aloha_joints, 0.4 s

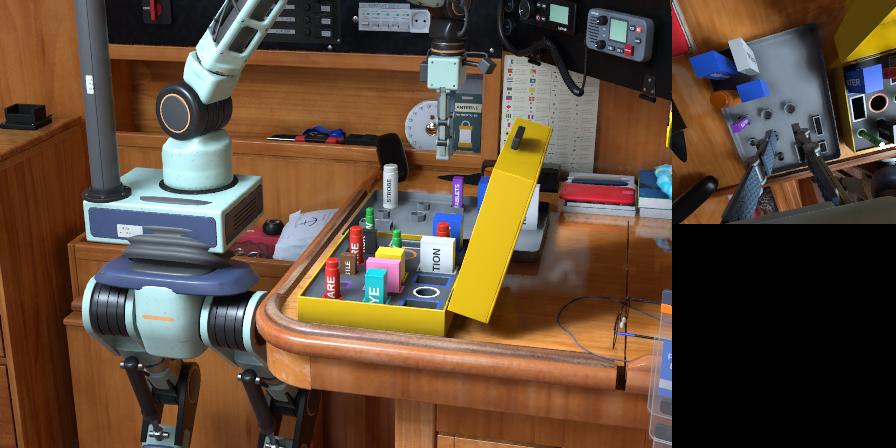R joints -71 -33 -120 99 -31 67 50, 232 -436 176, -1 1 -100, -100 0 1, 30. Torso joints 284. Base. Camera -1704 -760 720, 91 26 -34, 27 -96 -1
[-1.246, -0.581, -2.100, 1.725, -0.544, 1.165, 0.872, 0.22, 0.284, 0.000, 0.000, 0.000]

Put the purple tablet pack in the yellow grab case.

[-1.522, -0.715, -2.164, 1.529, -0.615, 1.230, 1.022, 0.22, 0.284, 0.000, 0.000, 0.000]
